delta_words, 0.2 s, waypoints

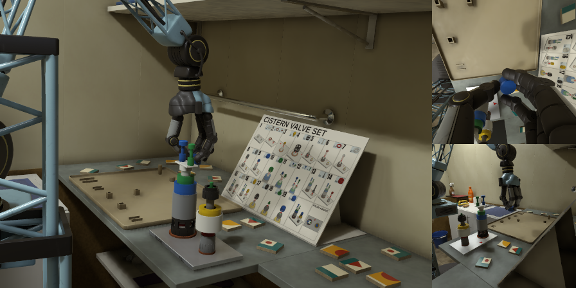R -47 271 1221, 9 99 4, 91 -10 41, 29, tips 0 -19 174, 30 5 172, 0 34 180, -30 4 173. Base. Camera 447, 1 19 98, 100 -6 0

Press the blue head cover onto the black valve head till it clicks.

R right 32 up 21 near 44 tipaway 0 close 15t500521491i500500500m500462487r500500500 B500500500
